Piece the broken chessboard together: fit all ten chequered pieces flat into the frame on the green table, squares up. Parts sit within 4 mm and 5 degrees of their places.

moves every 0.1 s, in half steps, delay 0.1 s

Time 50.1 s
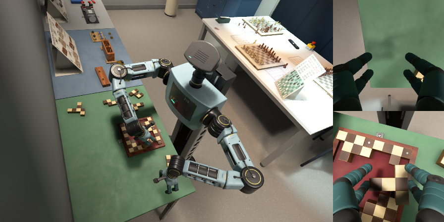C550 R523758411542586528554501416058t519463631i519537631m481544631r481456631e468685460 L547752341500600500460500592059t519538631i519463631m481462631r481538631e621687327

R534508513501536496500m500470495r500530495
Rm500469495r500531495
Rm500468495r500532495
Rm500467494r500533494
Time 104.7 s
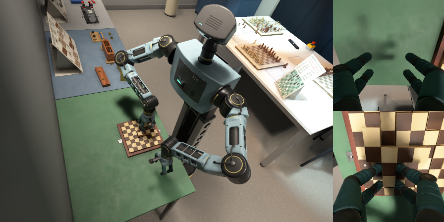C550 R515760432500600500408500461021t519483631i519520631m481519631r481482630e473687494 L540752364500600500460500591060t519538631i519462631m481462631r481538631e593658325

hold
hold
hold
R500502500500496500500
R499504502498494499500
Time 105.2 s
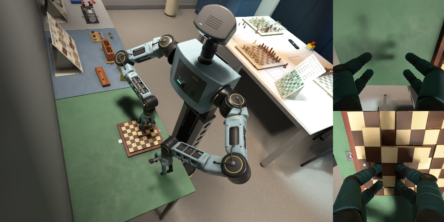C550 R515761433500600500408500460021t519483631i519520631m481519631r481482630e473687494 L540752364500600500460500591060t519538631i519462631m481462631r481538631e593658325

R501504502
R503504503
R503504503
R499504502 L501498502
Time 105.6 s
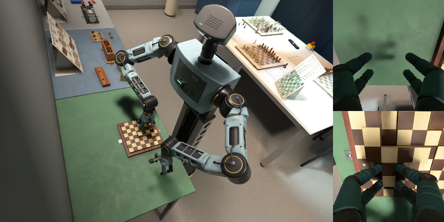C550 R515762433500600499409500458021t519483631i519520631m481519631r481482630e473687494 L540752364500600500460500591060t519538631i519462631m481462631r481538631e593658325

R499502502
R502502501i500489496r500508498
R502502501
R502504501
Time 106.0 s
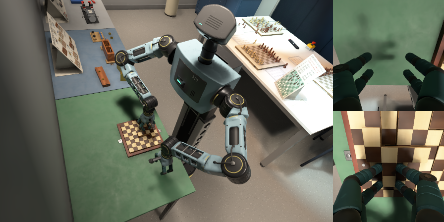C550 R515762433500600499409500458021t519483631i519520631m481519631r481482631e474687494 L540752365500600500460500591060t519538631i519462631m481462631r481538631e593658325

R501506502
R501506502
hold
hold
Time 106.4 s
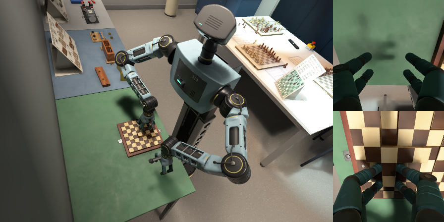C550 R515763433500600499409500458020t519483631i519519630m481519631r481482631e474688494 L540752365500600500460500591060t519538631i519462631m481462631r481538631e593658325

hold
hold
R500502500502500499500
R500504500503500497500
R500504500
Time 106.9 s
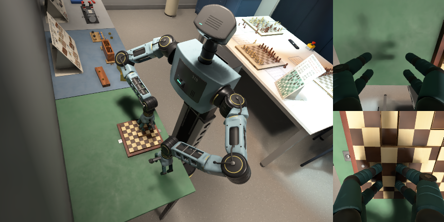C550 R515763433500600500409500458021t519483631i519519630m481519631r481482631e474688494 L540752365500600500460500591060t519538631i519462631m481462631r481538631e593658325

hold
hold
R501500502 L501500502
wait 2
Rt500503499i500495499m500495499r500504499
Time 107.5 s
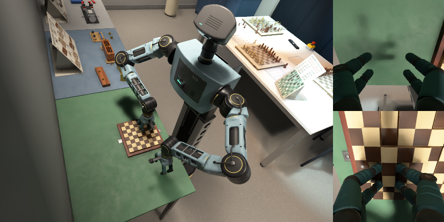C550 R515764433501600501409502458021t519483631i519519630m481519631r481482631e474688494 L540752365500600500460500591060t519538631i519462631m481462631r481538631e593658325

Rt500501500i500501500m500499500r500499500
Rt500498500i500502500m500502500r500498500
Rt500496500i500504500m500504500r500496500
Rt500493500i500506500m500506500r500494500
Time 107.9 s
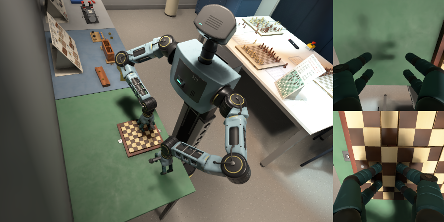C550 R515764433501600501409502458025t519481631i519522631m481521631r481479631e474688494 L540752365500600500460500591060t519538631i519462631m481462631r481538631e593658325

Ri500504500r500495500
Ri500502500m500503500r500497500
hold
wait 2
R501490502
